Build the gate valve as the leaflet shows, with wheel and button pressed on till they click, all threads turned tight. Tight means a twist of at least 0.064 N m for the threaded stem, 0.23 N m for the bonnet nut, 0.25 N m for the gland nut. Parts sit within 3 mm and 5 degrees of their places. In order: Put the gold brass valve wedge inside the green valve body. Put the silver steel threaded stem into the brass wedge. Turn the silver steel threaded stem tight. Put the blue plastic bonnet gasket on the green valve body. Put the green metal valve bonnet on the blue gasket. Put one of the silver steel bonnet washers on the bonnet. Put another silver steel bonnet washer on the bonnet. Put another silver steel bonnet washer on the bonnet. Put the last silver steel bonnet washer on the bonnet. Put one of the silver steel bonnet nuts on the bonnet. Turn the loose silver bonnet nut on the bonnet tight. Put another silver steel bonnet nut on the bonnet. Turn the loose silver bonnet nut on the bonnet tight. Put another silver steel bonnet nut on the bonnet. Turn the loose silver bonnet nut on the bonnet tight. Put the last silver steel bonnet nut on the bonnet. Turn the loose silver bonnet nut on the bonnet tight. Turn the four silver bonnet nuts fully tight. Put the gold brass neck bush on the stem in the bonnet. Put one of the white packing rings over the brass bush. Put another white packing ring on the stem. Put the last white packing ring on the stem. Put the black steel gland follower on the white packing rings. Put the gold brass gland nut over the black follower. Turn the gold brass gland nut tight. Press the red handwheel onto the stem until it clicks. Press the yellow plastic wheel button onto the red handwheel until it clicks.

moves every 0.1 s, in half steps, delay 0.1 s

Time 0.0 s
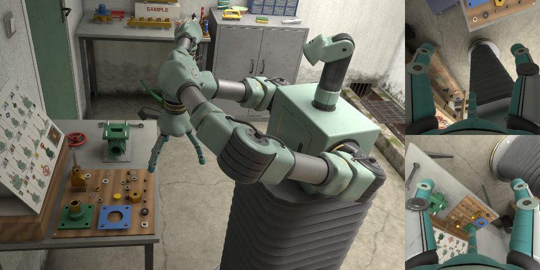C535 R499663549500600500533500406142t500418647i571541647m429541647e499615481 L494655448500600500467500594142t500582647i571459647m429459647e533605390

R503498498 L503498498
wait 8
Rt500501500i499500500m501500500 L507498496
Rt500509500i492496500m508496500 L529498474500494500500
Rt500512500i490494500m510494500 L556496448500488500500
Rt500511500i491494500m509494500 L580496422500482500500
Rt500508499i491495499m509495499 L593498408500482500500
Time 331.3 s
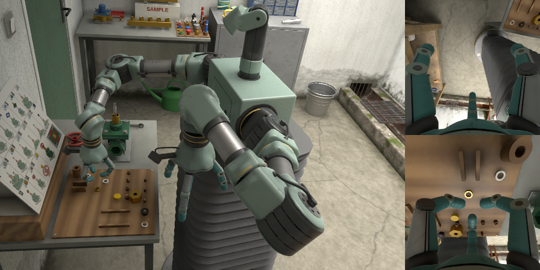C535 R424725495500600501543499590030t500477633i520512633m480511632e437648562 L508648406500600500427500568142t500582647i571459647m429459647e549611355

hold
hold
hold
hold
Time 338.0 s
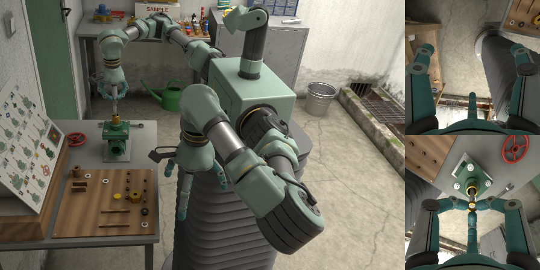C535 R430680558500600500472500596015t500484633i513507632m486508632e469621617 L507648407500600500427500568142t500582647i571459647m429459647e549611355

hold
R503498501
R503500501i493494495
R503504501
R503508501
R503512501
R503512501
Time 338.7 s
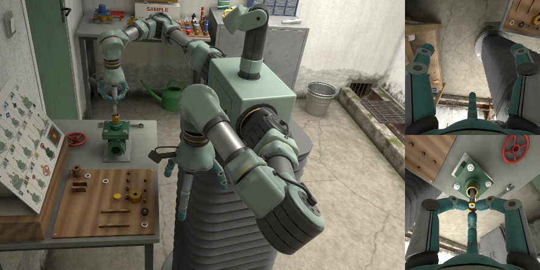C535 R430681558500600500472500596015t500484633i513507633m486508632e469621617 L507648407500600500427500568142t500582647i571459647m429459647e549611355

R503512501
R503510501
R503510501
hold
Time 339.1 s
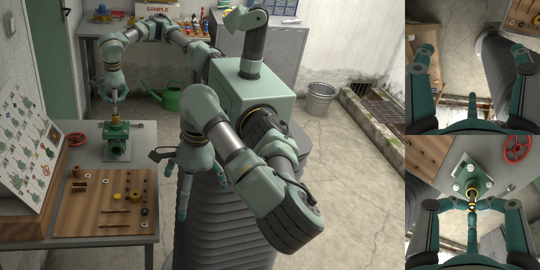C535 R430684558500600500472500596015t500484633i513507633m486508632e469622618 L507648407500600500427500568142t500582647i571459647m429459647e549611355

hold
hold
R503502501
R503516501
R503534501
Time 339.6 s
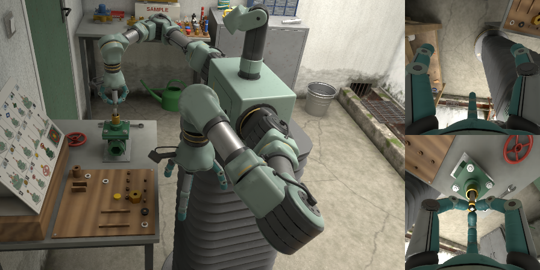C535 R430685559500600500472500596015t500484633i513507633m486508632e469623618 L507648407500600500427500568142t500582647i571459647m429459647e549611355

R502546499
R503550501
R504542500e493510495
R504532500e496504498
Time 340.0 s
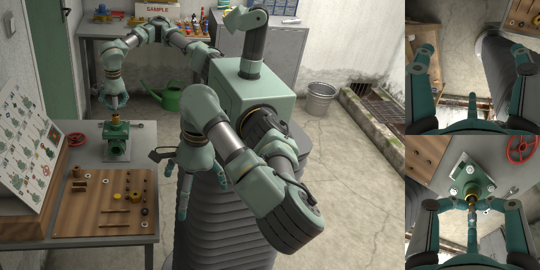C535 R430692558500600500472500596015t500484633i513507633m486508632e468625617 L507648407500600500427500568142t500582647i571459647m429459647e549611355

R502516499
R503508501
hold
hold
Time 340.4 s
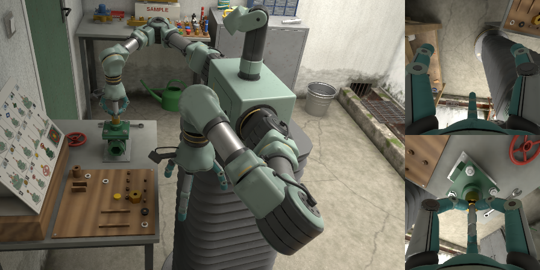C535 R430697558500600500472500596015t500484633i513506633m486507632e468626617 L508648407500600500427500568142t500582647i571459647m429459647e549612355

hold
Rt500506496i494496496m506495495
Rt500502499i498499499m502498499
Rt500499500i501500500m499500500
Rt500498500i502501500m498501500
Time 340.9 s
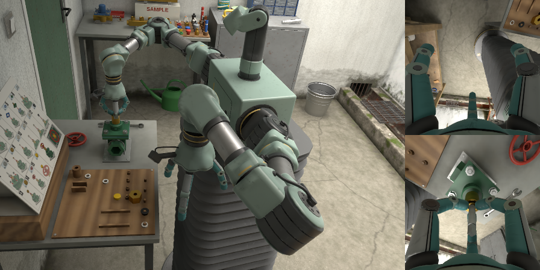C535 R430697558500600500472500596016t500484633i513506633m485507632e468626617 L507648407500600500427500568142t500582647i571459647m429459647e549612355

Rt500496500i503502500m497502500
hold
Ri503502500
R502498499t500498501i503502501
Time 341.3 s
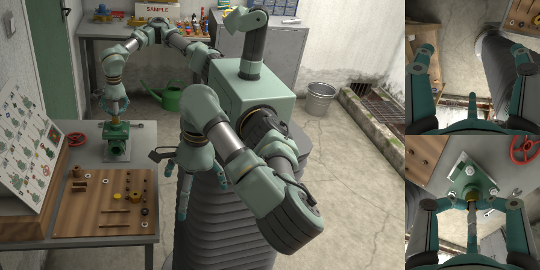C535 R430697559500600500472500596020t500481632i515507632m484508632e468626617 L507648407500600500427500568142t500582647i571459647m429459647e549612355

R502492499t500498501
R502462499
R502428499t500495500i504503500m497502500
R501400490t500497500i503502500
R502402478500502500500t500499500i502502500m498502500
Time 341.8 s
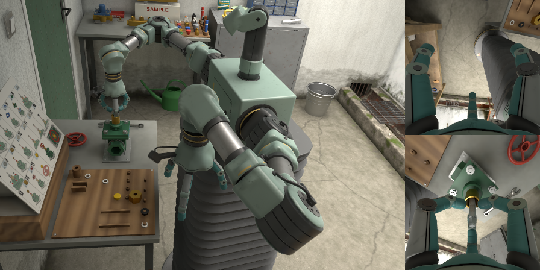C535 R430689558500600500472500596027t500477633i519510633m482510632e469623617 L507648407500600500427500568142t500582647i571459647m429459647e549612355

R501456449500508500500
R501522424500512500500
R500572406500514500500
R499586402500514500500
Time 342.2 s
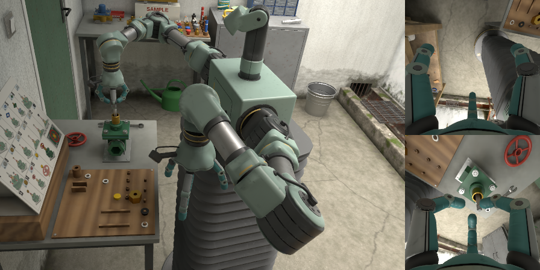C535 R430682551500600500475500597030t500477633i520511633m480511632e464620613 L508648407500600500427500568142t500582647i571459647m429459647e549612355

R499588402500514500500
R502586402498516501500
R503586404498516501500
R501586405498516501500
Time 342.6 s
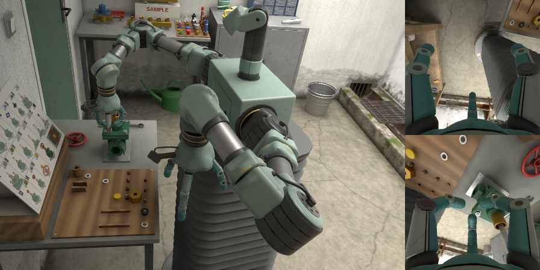C535 R430698533500600500484500599030t500477633i520511633m480511632e451626599 L507648406500600500427500568142t500582647i571459647m429459647e549612355

R500586403498514501500
R500586406498514501500
R502582414499514503500
R501578428499514503500
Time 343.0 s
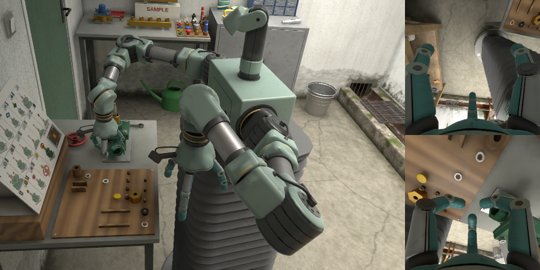C535 R430716514500600500495500600030t500477633i520511633m480511632e441639579 L507648406500600500427500568142t500582647i571459647m429459647e549612355

R502568451498510501500
R501558474498508501500
R501536490
R502516499
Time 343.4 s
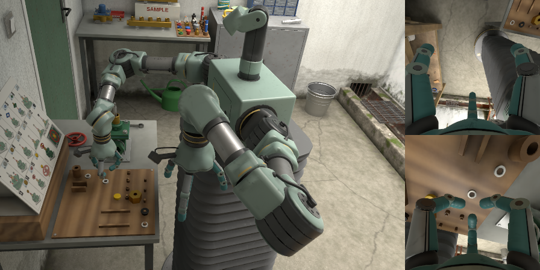C535 R430729505500600500501500600030t500477633i520511633m480511632e439647571 L508648406500600500427500568142t500582647i571459647m429459647e549612355

R501502502500500500500
hold
hold
hold
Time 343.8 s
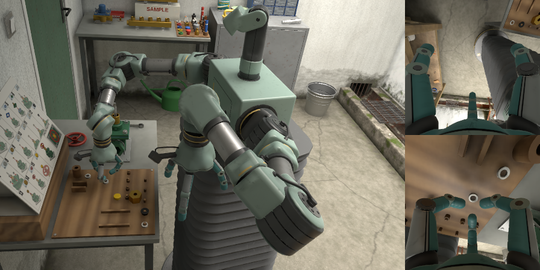C535 R430730505500600500502500600030t500477633i520511633m480511632e439648571 L508648406500600500427500568142t500582647i571459647m429459647e549612355

hold
R502496503
R500496504
hold
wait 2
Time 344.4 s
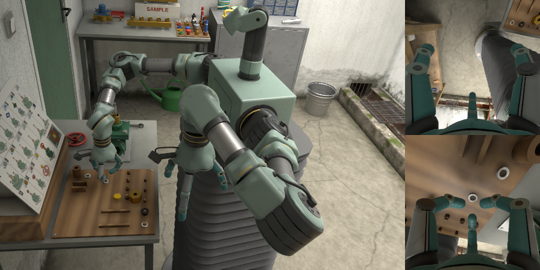C535 R429730505500600500501500600030t500477633i520511633m480511632e439648571 L508648406500600500427500568142t500582647i571459647m429459647e549612355

R501524502
R501548502
R501554502
R501536502
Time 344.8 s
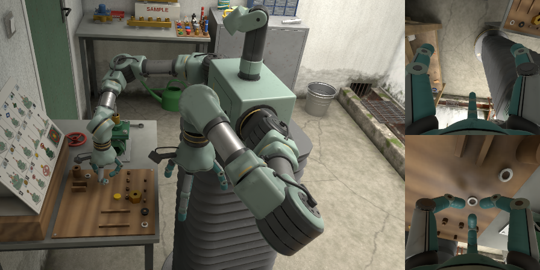C535 R429735505500600500502500600030t500477633i520511633m480511632e440650570 L508648406500600500427500568142t500582647i571459647m429459647e549612355

R501516502
hold
hold
Rt500505500i496498500m503498501
Rt500506500m504498501
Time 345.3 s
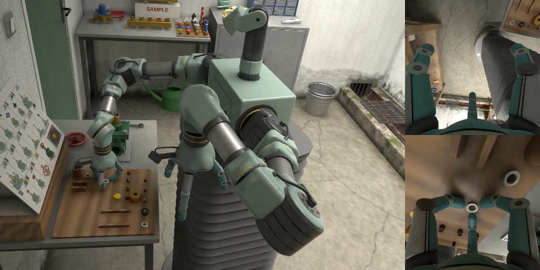C535 R429739505500600500502500600029t500477633i520511633m480511632e440653570 L508648406500600500427500568142t500582647i571459647m429459647e549612355

Ri495498500m504498500
Rt500504500i495497500m505498500
Rt500504500i495497500m505497500
Ri498499500m505497500
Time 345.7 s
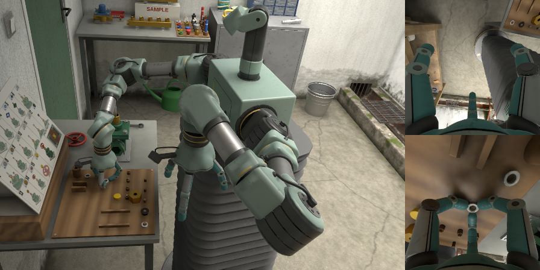C535 R429739505500600500502500600018t500483633i515509633m485509633e440653570 L507648406500600500427500568142t500582647i571459647m429459647e549612355

Rt500501499i497499498m503499498
Rt500502497i495497496m505497495
R501498502
R501492502m503498497
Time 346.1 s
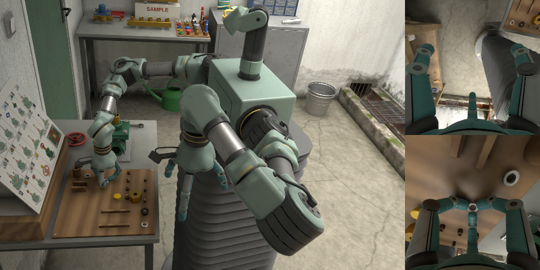C535 R429738505500600500502500600016t500484632i514508632m486508632e440653570 L508648406500600500427500568142t500582647i571459647m429459647e549612355

R503484501m504498497
R503464501t500503498i495498497m504497497
R503452501t500504498i494497496m505497497
R501458502t500504497
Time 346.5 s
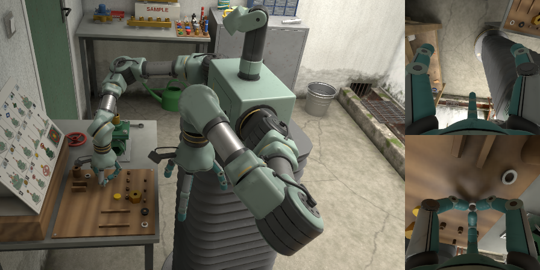C535 R429736505500600500502500600016t500484632i514508632m487508632e440652570 L507648406500600500427500568142t500582647i571459647m429459647e549612355

Rt500505497i493496495m506496496
Ri492496494m507496495
Rm507495495
hold
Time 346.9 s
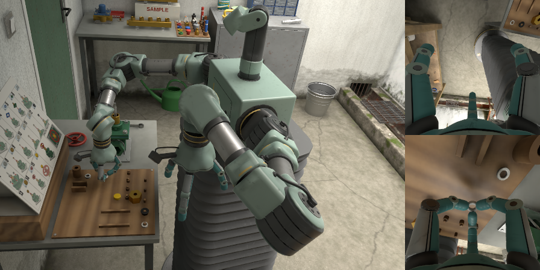C535 R429731505500600500502500600016t500484632i514508632m487508632e439648571 L508648406500600500427500568142t500582647i571459647m429459647e549612355

R503494505
R502472524
R503448546500502500500
R503424570
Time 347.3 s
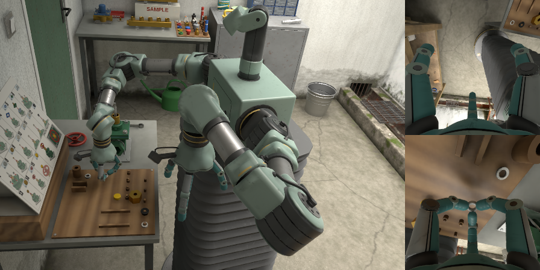C535 R429730506500600500501500600016t500484632i514508632m486508632e440648572 L507648406500600500427500568142t500582647i571459647m429459647e549612355

R505412582500502500500
R504406588500502500500
R504406588
R504406588502504499500
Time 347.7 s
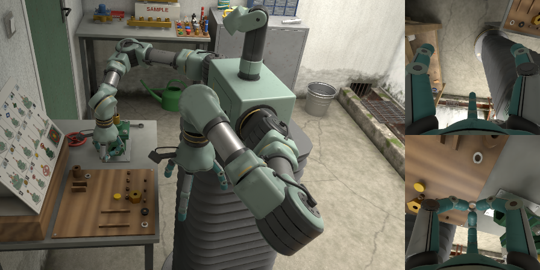C535 R429714521499600500503500600016t500484632i514508632m486508632e446635590 L508648406500600500427500568142t500582647i571459647m429459647e549612355

R504406588
R502404589
R504406588500502500500
R503406586
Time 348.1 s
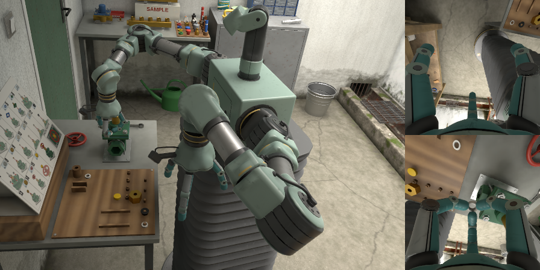C535 R430697537499600500505500600016t500484632i514508632m486508632e455626604 L507648406500600500427500568142t500582647i571459647m429459647e549612355

R504408585500502500500
R503414579502504499500
R504428571
R503462554
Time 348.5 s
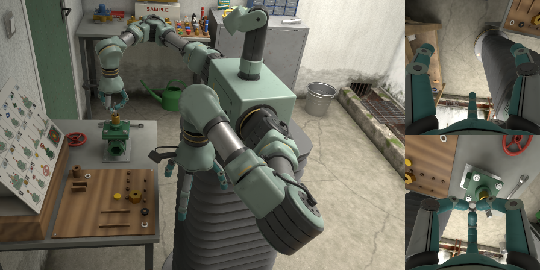C535 R430681552499600500506500600016t500484632i514508632m486508632e466621614 L508648407500600500427500568142t500582647i571459647m429459647e549612355

R503494537e522494519
R500508521e510498510
R500506509
hold
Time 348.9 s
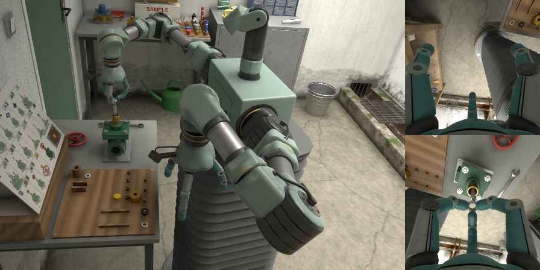C535 R430679558500600500507500600016t500484632i514508632m486508632e469621617 L507648407500600500427500568142t500582647i571459647m429459647e549611355

hold
hold
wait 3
R503498498
Rt500506496i492495494m506494495
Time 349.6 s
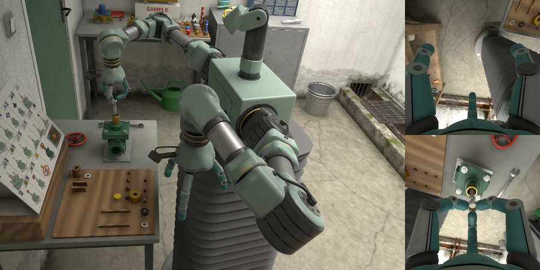C535 R430680558500600500507500600016t500484632i514508632m486508632e469621617 L507648407500600500427500568142t500582647i571459647m429459647e549611355

hold
hold
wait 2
R502500499
R502504499
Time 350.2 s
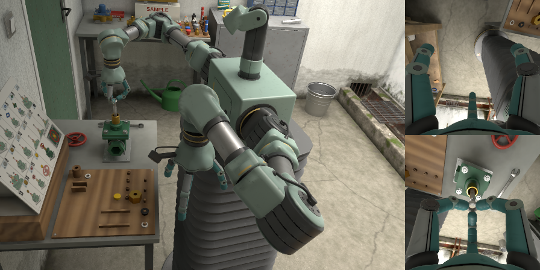C535 R430680558500600500507500600016t500484632i514508632m486507632e469621617 L507648407500600500427500568142t500582647i571459647m429459647e549611355

R503508501
R501510502
R503512501
R503512501
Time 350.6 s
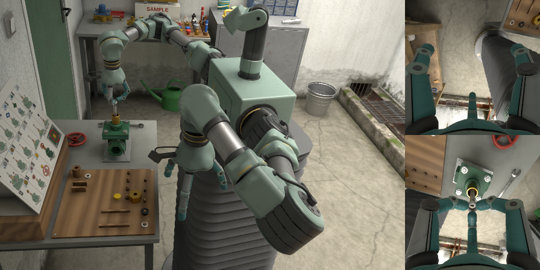C535 R430682558500600500507500600016t500484632i514508632m486507632e469622617 L507648407500600500427500568142t500582647i571459647m429459647e549611355

R503512501
R503510501
R502506499
R502502499
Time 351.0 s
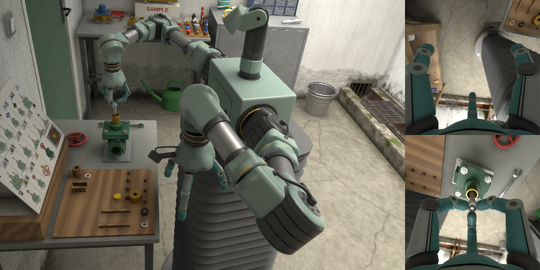C535 R430684558500600500507500600016t500484632i514507632m486507632e468623617 L507648407500600500427500568142t500582647i571459647m429459647e549611355

hold
hold
R503516501
R503534501
R503548501
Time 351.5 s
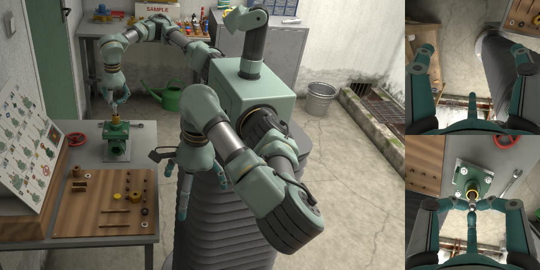C535 R430686558500600500507500600016t500484632i514507632m486507632e468624617 L508648407500600500427500568142t500582647i571459647m429459647e549611355

R502548499
R502540499
R502530499498500501500
R501518502
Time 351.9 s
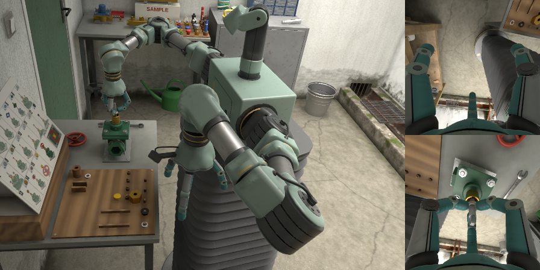C535 R430694558500600500507500600016t500484632i514507632m486507632e468627617 L507648407500600500427500568142t500582647i571459647m429459647e549611355

hold
Ri493495495m507496496
R502498499
hold
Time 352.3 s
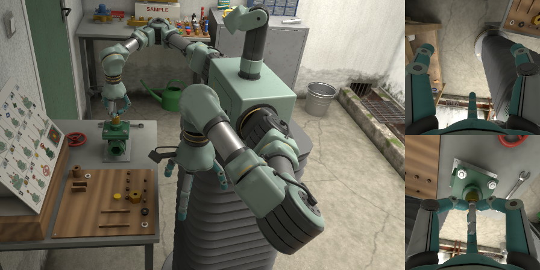C535 R430696558499600500507500600016t500484632i514507632m486507632e468627617 L508648407500600500427500568142t500582647i571459647m429459647e549611355

Rt500505497i495496497m505497497
Rt500502499i498498499m502499499
Rt500499500i501500500m499500500
Rt500497500i502501500m498501500
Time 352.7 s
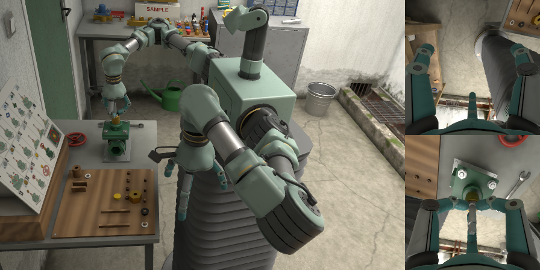C535 R430696558499600500507500600016t500484632i514507632m485507632e468627617 L507648407500600500427500568142t500582647i571459647m429459647e549611355

Rt500496500i503502500m497501500
Rm498501500
Rm499502500
hold
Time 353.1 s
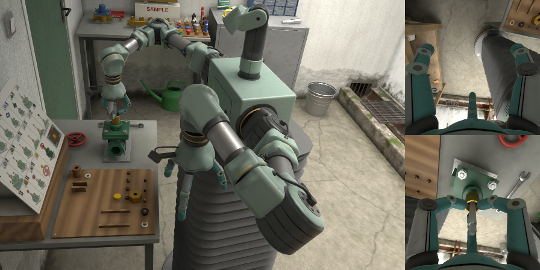C535 R430696558500600500507500600022t500480632i517509632m483508632e468627617 L507648407500600500427500568142t500582647i571459647m429459647e549611355

R503492501
R503464501i501501500m500501500
R502430499t500497501i503503501m497502501
R497404490500504500500
R494406478500508500500m497502500
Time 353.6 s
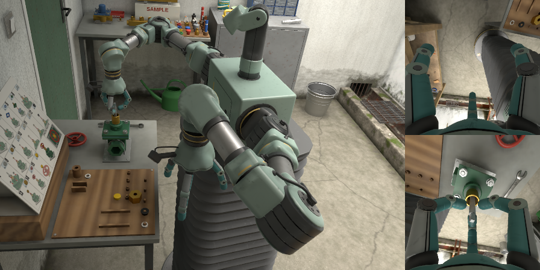C535 R430689558499600500507500600026t500479633i518510632m482510633e468626617 L507648407500600500427500568142t500582647i571459647m429459647e549611355

R485462453500518500500t500499500
R475526431502528499500i501500500
R467574417502536499500
R465586414500540500500
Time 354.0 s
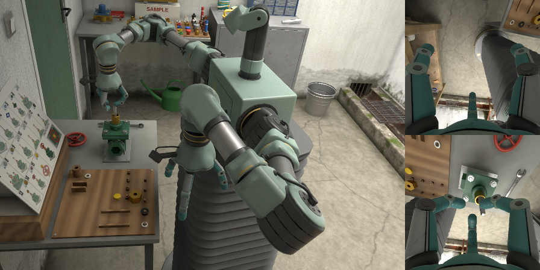C535 R426686547500600500522499597030t500477633i520512633m480511632e459623609 L508648407500600500427500568142t500582647i571459647m429459647e549611355

R467588413498540501500e434540425
R470586414498538501500e440542422
R471586416498538501500
R469588416498538501500
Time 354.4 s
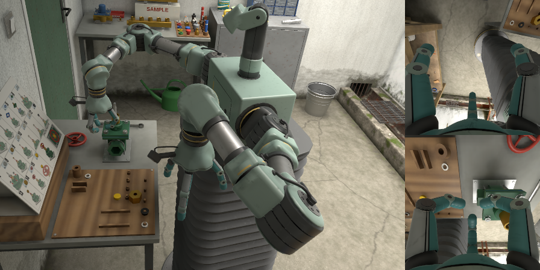C535 R419703532500600500545500589030t500477633i520511633m480511632e448630595 L507648407500600500427500568142t500582647i571459647m429459647e549611355

R468586415499540503500
R469584416499538503500
R471582424501538502500
R476576438500536500500
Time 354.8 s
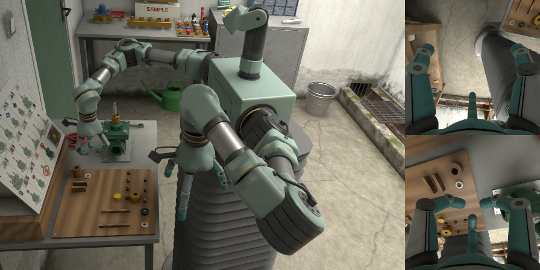C535 R414717518500600500563500578030t500477633i520511633m480511632e442639583 L507648406500600500427500568142t500582647i571459647m429459647e549611355

R485566458498528501500
R493556476498518501500
R499534494
R500514500
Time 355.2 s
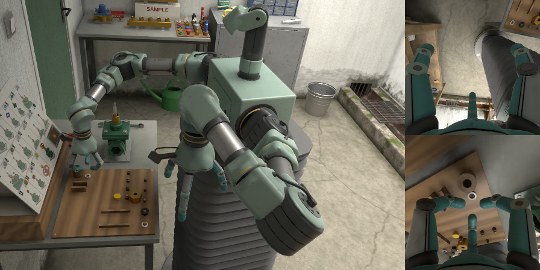C535 R411729510501600500575500566030t500477633i520511633m480511632e440649572 L508648406500600500427500568142t500582647i571459647m429459647e549611355

hold
R501498502
hold
R503502501
R501524502
R502546503
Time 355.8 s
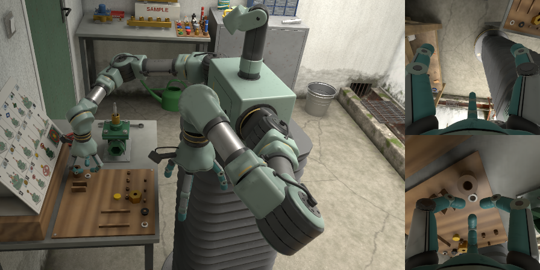C535 R411730510500600500575500566030t500477633i520511633m480511632e440650571 L508648406500600500427500568142t500582647i571459647m429459647e549611355

R502550503
R503534501
R503516501
hold
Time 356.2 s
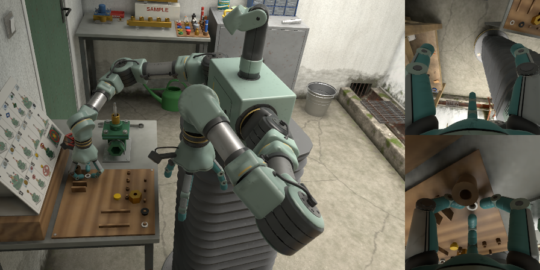C535 R411738511500600500575500566030t500477633i520511633m480511632e441654570 L507648406500600500427500568142t500582647i571459647m429459647e549611355

hold
Rt500505500i496498500m504498500
hold
Rt500505500i496498500m504498500
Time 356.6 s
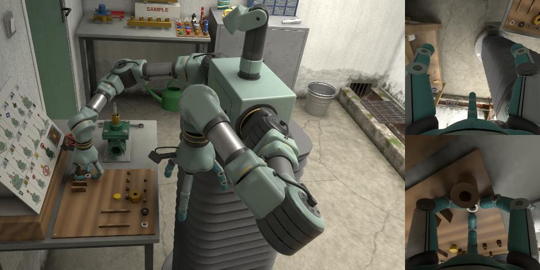C535 R411739511500600500575500566027t500479633i519511633m481511632e441655570 L508648406500600500427500568142t500582647i571459647m429459647e549611355

Rt500504500i496497500m504498500
Rt500504500i496497500m504498500
Ri496497500m504498500
Rt500499500i499500500m501500500
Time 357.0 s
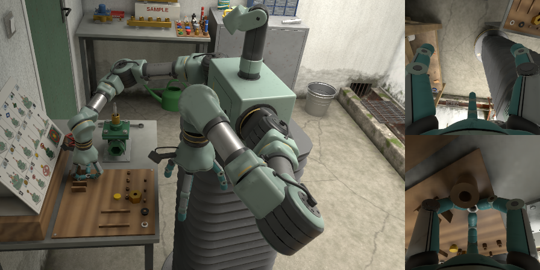C535 R411739511500600500575500566017t500484633i515508633m485509633e441655570 L508648406500600500427500568142t500582647i571459647m429459647e549611355

Rt500501498i496498497m503498497
R501498502t500503497i495497496m504497496
R501492502m505497497
R501482502
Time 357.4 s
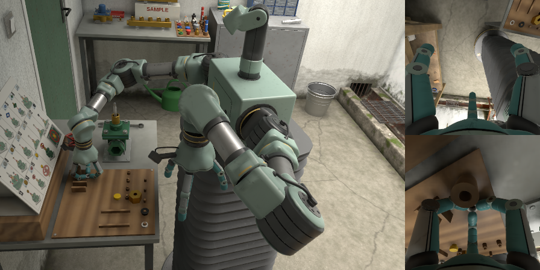C535 R411738511500600500575500566016t500484632i514508632m486508632e441655570 L508648406500600500427500568142t500582647i571459647m429459647e549611355

R501464502t500504498i495497497
R503450501t500505498i494497497m506497497
R503458501
Ri494496496m506496496
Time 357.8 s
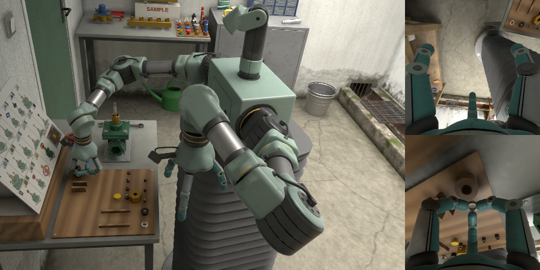C535 R411732511500600500575500566015t500485633i514508633m486508632e440650571 L508648406500600500427500568142t500582647i571459647m429459647e549611355

hold
hold
hold
hold
R501498502
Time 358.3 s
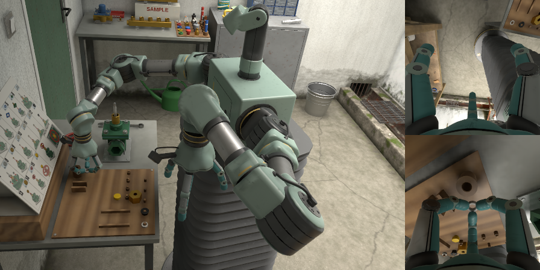C535 R411731511500600500575500566015t500484633i514508633m486508632e440650572 L507648406500600500427500568142t500582647i571459647m429459647e549611355

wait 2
R510474522500488500500
R520446544500476500500
R526420566500468500500
R532410574500466500500
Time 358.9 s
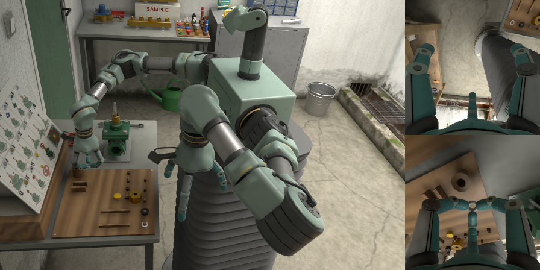C535 R413724517500600500567500574015t500484633i514508633m486508632e441645579 L507648406500600500427500568142t500582647i571459647m429459647e549611355

R533406578500466500500
R535404579500466500500t500505496i493495495m507495495
R534404580500466500500t500506496m508495495
R534404577500466500500i492494494m509494494
